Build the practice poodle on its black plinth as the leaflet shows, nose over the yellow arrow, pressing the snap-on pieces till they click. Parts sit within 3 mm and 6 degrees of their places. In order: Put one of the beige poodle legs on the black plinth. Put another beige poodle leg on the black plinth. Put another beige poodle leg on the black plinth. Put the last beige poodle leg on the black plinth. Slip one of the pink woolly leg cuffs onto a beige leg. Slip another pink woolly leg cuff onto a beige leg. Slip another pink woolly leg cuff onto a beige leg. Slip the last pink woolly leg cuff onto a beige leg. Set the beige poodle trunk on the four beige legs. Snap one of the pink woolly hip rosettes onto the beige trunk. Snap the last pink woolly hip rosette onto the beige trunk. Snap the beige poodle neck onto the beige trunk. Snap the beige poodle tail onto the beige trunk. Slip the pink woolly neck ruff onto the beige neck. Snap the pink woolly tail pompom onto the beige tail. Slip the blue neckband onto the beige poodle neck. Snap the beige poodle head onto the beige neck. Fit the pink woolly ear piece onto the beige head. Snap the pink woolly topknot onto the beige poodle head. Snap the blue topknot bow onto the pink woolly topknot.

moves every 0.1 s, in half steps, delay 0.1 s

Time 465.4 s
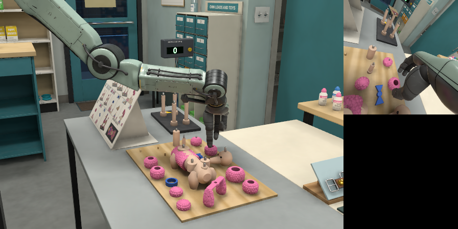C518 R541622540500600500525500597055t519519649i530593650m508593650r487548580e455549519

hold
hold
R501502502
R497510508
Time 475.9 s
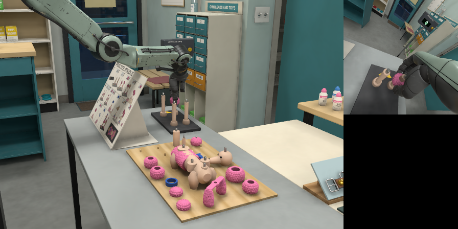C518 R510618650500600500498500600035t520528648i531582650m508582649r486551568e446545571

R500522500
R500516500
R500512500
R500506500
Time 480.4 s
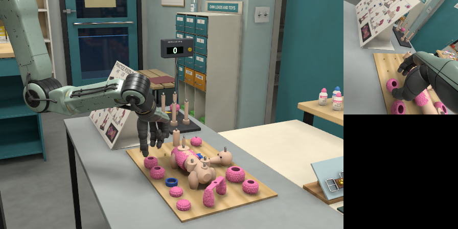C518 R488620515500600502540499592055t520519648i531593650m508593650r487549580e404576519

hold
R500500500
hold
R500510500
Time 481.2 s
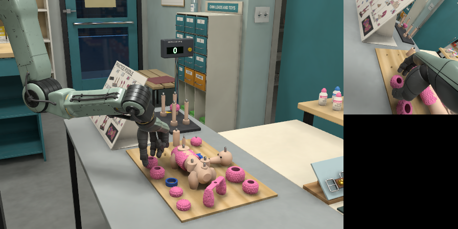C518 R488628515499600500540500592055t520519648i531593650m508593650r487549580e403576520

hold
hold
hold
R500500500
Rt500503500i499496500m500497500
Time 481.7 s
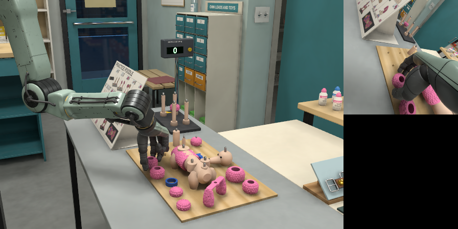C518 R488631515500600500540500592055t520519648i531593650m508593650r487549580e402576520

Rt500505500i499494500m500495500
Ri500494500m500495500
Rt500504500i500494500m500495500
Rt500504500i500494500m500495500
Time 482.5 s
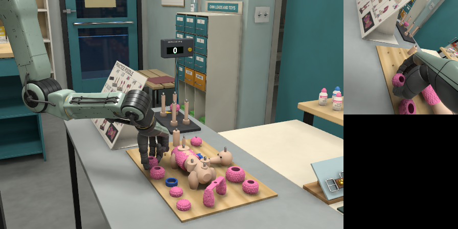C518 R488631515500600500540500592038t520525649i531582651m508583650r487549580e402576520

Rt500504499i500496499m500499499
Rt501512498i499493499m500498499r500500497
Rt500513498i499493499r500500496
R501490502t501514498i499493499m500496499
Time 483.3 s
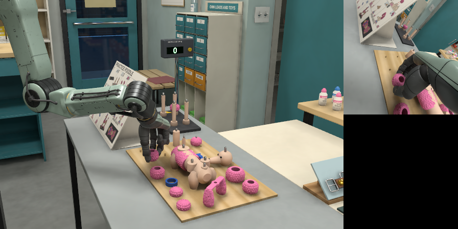C518 R490624519500600500538500592036t519526649i531581650m508581649r487549574e403576520

R534452605500484500500t502515497i499491498m500495498r500501497
R537460615501482502500t502517497i499490498m500494498r500501497
R540462618503480501500t502518496i499489497m500493498r500501497
R540464618502478499500r500501497
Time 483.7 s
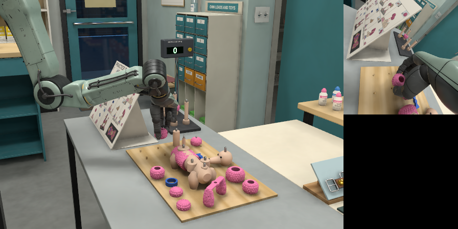C518 R497613542500600499525501597036t519526649i531581650m508581649r486550570e410574524

R538466619502478499500i498489497
R538466619502478499500r500501498
R539464621503478501500
R539464621504478500500
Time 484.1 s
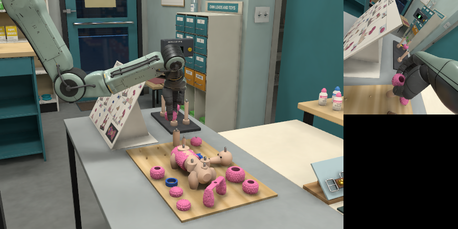C518 R506606568500600498508502600035t519526648i531581650m508581649r486551567e424570530

R541464620504478498500
R541464620502478499500
R539466621502480499500
R537476615502484499500
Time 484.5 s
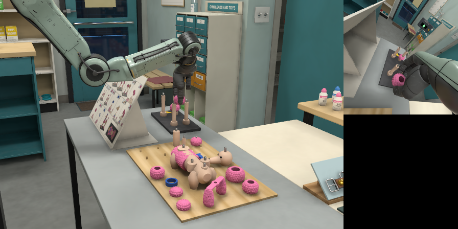C518 R515598595499600499491501600035t519526648i531581650m508581649r486551567e440560542

R534492605502486499500
R527508580504490498500
R517522547503494497500
R508524518
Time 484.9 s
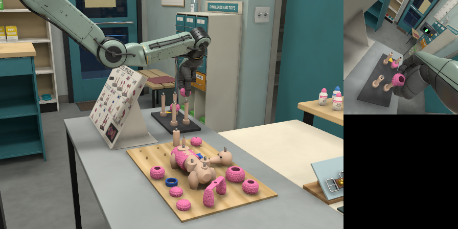C518 R521597616499600499482501598035t519526648i531581650m508581649r486551567e452547555

R503512503
R499504498502500499500
hold
hold
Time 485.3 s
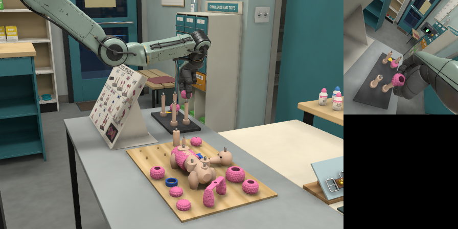C518 R522600617500600500481500598035t519526648i531581650m508581649r486551567e453546556

R503508501
R503514503
R501516502t503518496
R500516500
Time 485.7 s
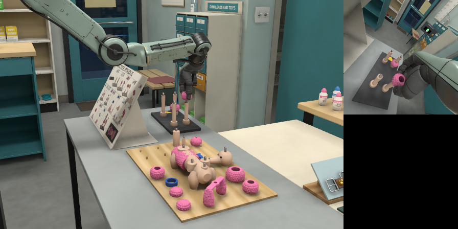C518 R522602617500600500481500598035t519526648i531581650m508581649r486551567e453546556

R500518500
R500518500
R500524500
R500536500
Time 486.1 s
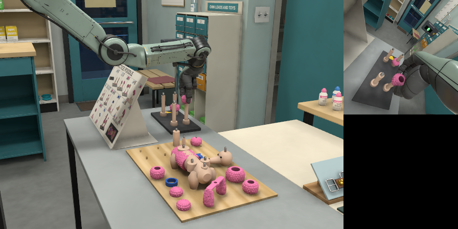C518 R522606617500600500481500598035t520526649i531581650m508581649r486551567e454545556

R500546500
R500554500
R500554500
R500548500
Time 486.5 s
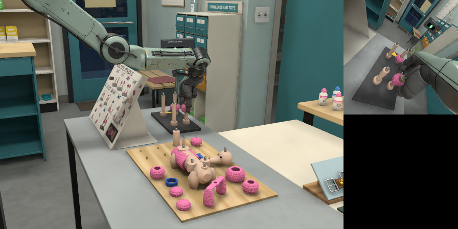C518 R522617617500600500481500598035t520526649i531581650m508581649r486551567e455544557

R500536500
R500522500
R502514499
R500512500
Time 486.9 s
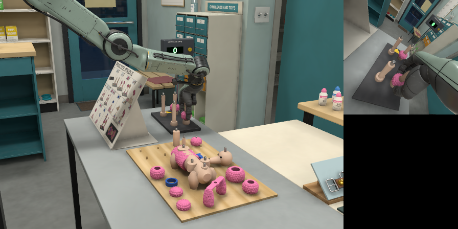C518 R522624617500600500481500598035t520526649i531581650m508581649r486551567e457541558

R500506500
hold
hold
Rt501509499i499494499m500497499
Rt500499500i500499500m500499500
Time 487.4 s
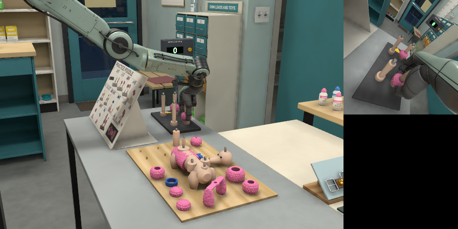C518 R522625617500600500481500598035t520526649i531581650m508581649r486551567e458540558

Ri500501500m500501500
hold
R500500500t500500499i500501500m500502500
R500500500t500499500i500502500
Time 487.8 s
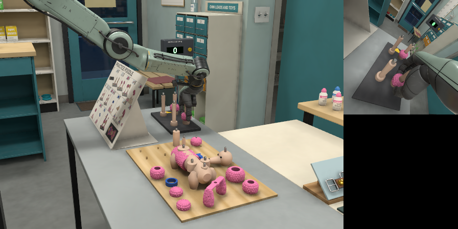C518 R522625617500600500481500598039t520524649i531582650m508582650r486551567e458540558

Rt500496500i500506500m500506500r500500501
R500490500t500492500i500511500m500510500r500498506
R500470500t500494500r500497508
R500446500t500498500r500497508
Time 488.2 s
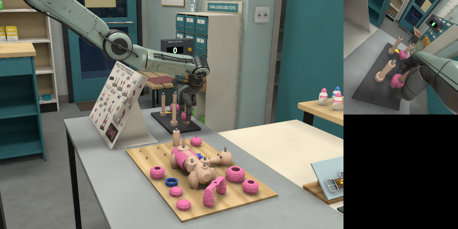C518 R522623617500600500481500598052t520519648i531590650m508590650r487550570e457541558

R500422500t500502500m500502500r500499507
R499414498
R500418491
R500434471499502503500r500500501
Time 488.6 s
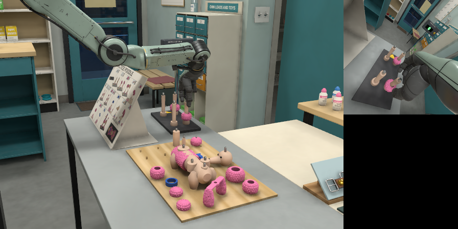C518 R522606617501600500481500598055t520519648i531594650m508593650r487548579e453546556

R503458433499504503500
R503480400501506502500
R502500378501510502500
R500512370499510503500
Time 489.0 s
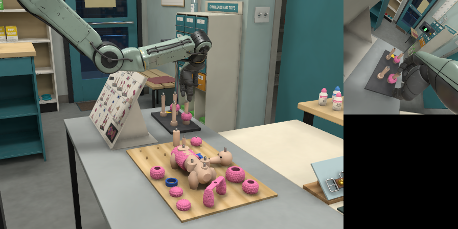C518 R523598601501600500485500599055t520519648i531594650m508593650r487548579e451551549

R496518370499510503500
R493518369498512501500
R488518372498512501500
R482518372498512501500
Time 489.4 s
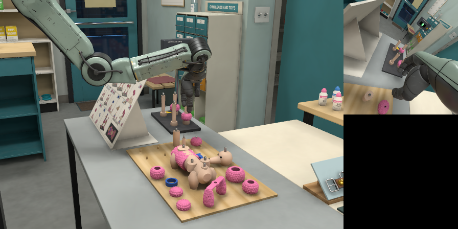C518 R521602572501600500494500600055t520519648i531594650m508593650r487548579e444558535

R477520372498514501500
R471520373499514503500
R465520373499512503500
R459518376498512501500
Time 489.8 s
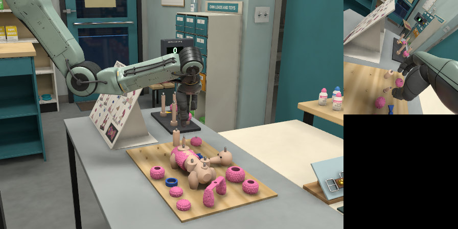C518 R515606544500600501504499600055t520519648i531594650m508593650r487548579e436563524

R454518380498512501500
R448520381498512501500
R446524382498510501500
R448530390498510501500
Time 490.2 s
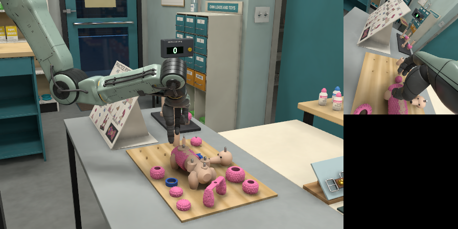C518 R505610517501600501513499599055t520519648i531594650m508593650r487548579e427568515

R452538403498508501500
R461544423499506503500
R477544453
R491534480496502502500
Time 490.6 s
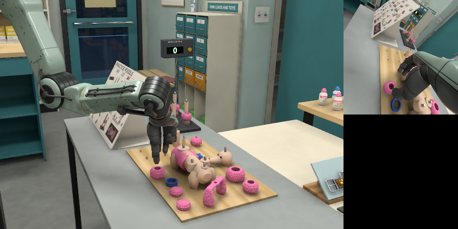C518 R495618498500600502519498598055t520519648i531594650m508593650r487548579e420569509

R498518495
hold
R500500500
hold
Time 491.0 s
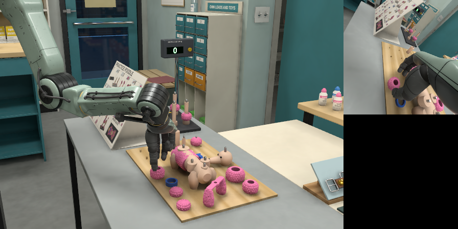C518 R494622497500600500520500598055t520519648i531594650m508593650r487548579e419570508

R500508500
R500524500
R498538501
R500540500
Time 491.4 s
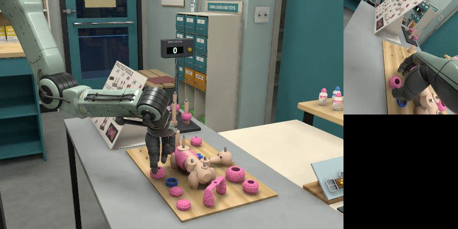C518 R494625497500600500520500598055t520519648i531594650m508593650r487548579e419570508

R500532500
R500516500
hold
hold
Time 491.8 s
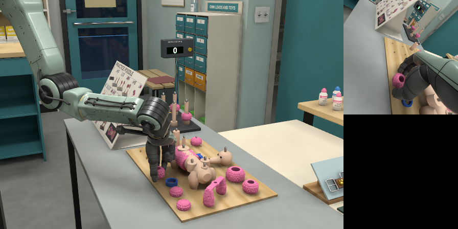C518 R494631497500600500520500598055t520519648i531594650m508593650r487548579e419570508

Ri500498500m500499500
Rt499504500i500495500m500496500
Rt499505500i500494500m500495500
Ri500494500m500495500
Rt500504500i500494500m500495500
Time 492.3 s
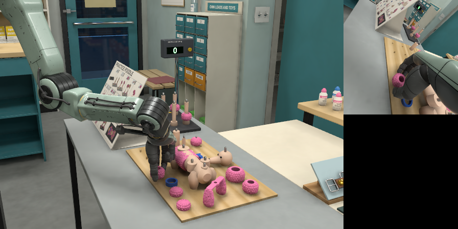C518 R494631497500600500520500598047t519523648i531589650m508589650r487548579e419570508

Rt500503500i500494500m500495500
Rt500503500i500494500m500495500
Rt500504500i499497500m500495500
Rt500499500i499499499m500495500
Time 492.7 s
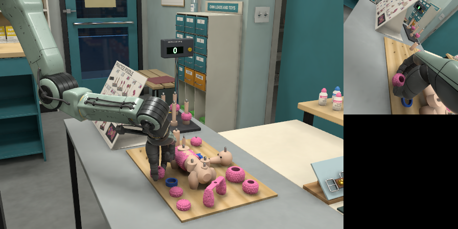C518 R494631497500600500520500598039t519525649i531583650m508583650r487548579e419570508

Rt501502500i499497499m500499500
Rt501509499i500493499m500497499r500500499
Rt501515498i500492499m500496498r500500496
hold
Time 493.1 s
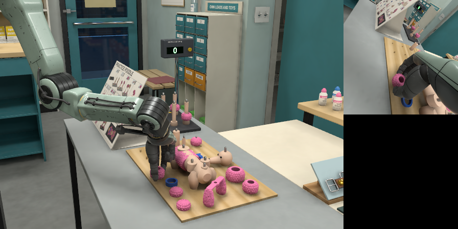C518 R494631497500600500520500598037t519525649i531581650m508582650r487548579e419570508

R501486502t501515497i499491498m500494498r500500496
R502466504500498500500r500500497
R510444522500494500500t502515497m499493498r500500497
R521426546500492500500t502516497i498490498r500501497
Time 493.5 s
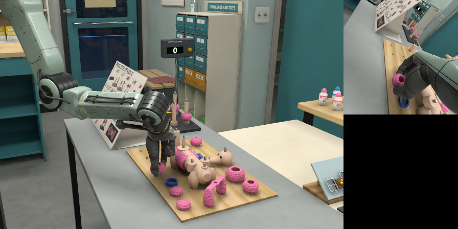C518 R495626497500600500518500598036t519526649i532581650m509581650r487548574e419570508

R532428571500490500500t502518496m499492497r500501497
R543440595501488502500t502519495i498489497r500501497
R549454607501486502500t502519496r500501497
R551464613502484499500
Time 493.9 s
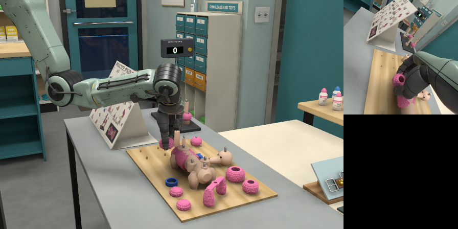C518 R503611515500600499510501599035t519526649i531581650m508581649r487549570e424568512

R548470616502482499500r500501498
R547472617502482499500
R541474620502482499500r500502499
R535474620502482499500
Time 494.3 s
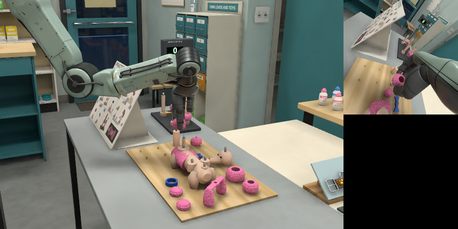C518 R513604541500600499496501600035t519526649i531581650m508581649r486550568e435564520

R527474622502482499500
R517474624502480499500
R507472626502480499500
R501472627502482499500
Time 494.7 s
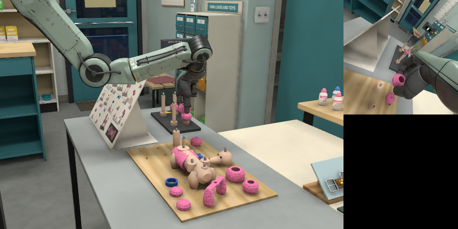C518 R518598568500600499481501598035t519526649i531581650m508581649r486552567e444558531

R491474625502482499500
R479474624502480499500
R470474623502480499500
R462474620503482501500
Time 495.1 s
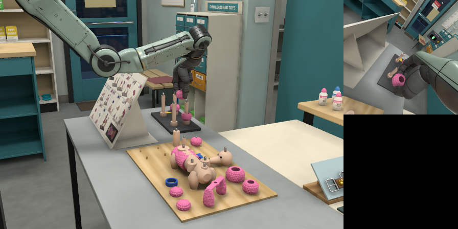C518 R515592596500600499467501594035t519526649i531581650m508581649r486552567e449553545

R457476618503484501500
R453480618502484499500
R449490615502484499500
R451500614502486499500
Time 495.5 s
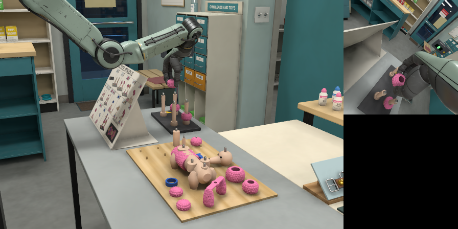C518 R506588623500600499455501589035t519526649i531581650m508581649r486552567e449549559

R458524600502488499500
R465546582503490501500
R478554549503492501500
R493544519
